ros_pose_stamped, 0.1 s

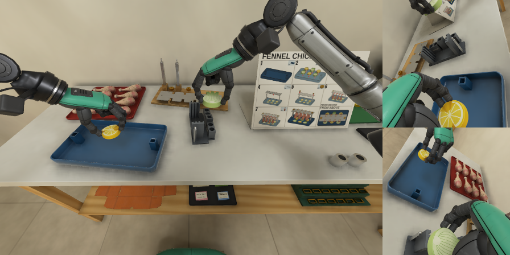R 511 -59 203, 0 0 -100, 29 96 0, 50, tips 15 13 124, 24 77 126, 6 79 125, -10 43 56, -22 42 51. L 453 241 136, 1 -1 -100, -50 86 -1, 43, tips 15 -16 125, 24 -74 125, 6 -74 126, -10 -41 64, -21 -40 58. Base. Head 0 34. Camera 167 0 426, 71 0 -71, 0 -100 0
right_pose: {position: {x: 0.5107, y: -0.0588, z: 0.2026}, orientation: {x: -0.146, y: -0.989, z: 0.002, w: 0.002}}
right_gripper: {position: 0.0495}
right_thumb: {thumb_x: 0.0147, thumb_y: 0.0131, thumb_z: 0.1244}
right_index: {index_x: 0.0237, index_y: 0.0766, index_z: 0.1256}
right_middle: {middle_x: 0.0056, middle_y: 0.0788, middle_z: 0.1252}
right_ring: {ring_x: -0.0100, ring_y: 0.0432, ring_z: 0.0558}
right_little: {little_x: -0.0218, little_y: 0.0417, little_z: 0.0510}
left_pose: {position: {x: 0.4529, y: 0.2413, z: 0.1364}, orientation: {x: -0.260, y: 0.966, z: -0.003, w: 0.002}}
left_gripper: {position: 0.0428}
left_thumb: {thumb_x: 0.0151, thumb_y: -0.0164, thumb_z: 0.1248}
left_index: {index_x: 0.0236, index_y: -0.0744, index_z: 0.1254}
left_middle: {middle_x: 0.0061, middle_y: -0.0739, middle_z: 0.1258}
left_ring: {ring_x: -0.0095, ring_y: -0.0407, ring_z: 0.0643}
left_little: {little_x: -0.0209, little_y: -0.0396, little_z: 0.0582}
base: {forward: 0.0000, left: 0.0000, turn_left: 0.000}
head: {pan: 0.002, tilt: 0.601}

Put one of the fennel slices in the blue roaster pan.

right_pose: {position: {x: 0.5108, y: -0.0587, z: 0.2027}, orientation: {x: -0.146, y: -0.989, z: 0.002, w: 0.002}}
right_gripper: {position: 0.0349}
right_thumb: {thumb_x: 0.0153, thumb_y: 0.0238, thumb_z: 0.1236}
right_index: {index_x: 0.0228, index_y: 0.0727, index_z: 0.1249}
right_middle: {middle_x: 0.0055, middle_y: 0.0719, middle_z: 0.1235}
right_ring: {ring_x: -0.0103, ring_y: 0.0426, ring_z: 0.0559}
right_little: {little_x: -0.0211, little_y: 0.0409, little_z: 0.0509}
left_pose: {position: {x: 0.4531, y: 0.2694, z: 0.0870}, orientation: {x: -0.262, y: 0.965, z: -0.003, w: 0.002}}
left_gripper: {position: 0.0388}
left_thumb: {thumb_x: 0.0152, thumb_y: -0.0191, thumb_z: 0.1246}
left_index: {index_x: 0.0234, index_y: -0.0731, index_z: 0.1251}
left_middle: {middle_x: 0.0060, middle_y: -0.0726, middle_z: 0.1255}
left_ring: {ring_x: -0.0096, ring_y: -0.0407, ring_z: 0.0644}
left_little: {little_x: -0.0210, little_y: -0.0398, little_z: 0.0576}
base: {forward: -0.0001, left: 0.0002, turn_left: 0.000}
head: {pan: -0.001, tilt: 0.601}
